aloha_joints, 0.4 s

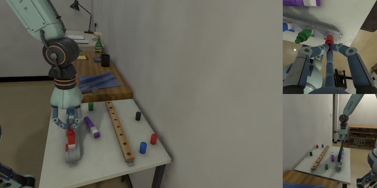R joints 18 15 128 4 31 82, 342 -118 141, 0 0 -100, -24 -97 0, 6, tips 0 -11 145, 9 5 146, -11 6 146. Torso joints 289. Base. Camera 375 -611 519, 36 81 -46, 93 -35 11
[0.322, 0.261, 2.230, 0.071, 0.537, 1.435, 0.04, 0.000, -0.011, 0.145, 0.009, 0.005, 0.146, -0.011, 0.006, 0.146, 0.289, 0.000, 0.000, 0.000]

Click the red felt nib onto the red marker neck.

[0.319, 0.282, 2.235, 0.074, 0.511, 1.435, 0.00, 0.000, 0.004, 0.137, -0.009, -0.006, 0.134, 0.008, -0.005, 0.133, 0.289, 0.000, 0.000, 0.000]
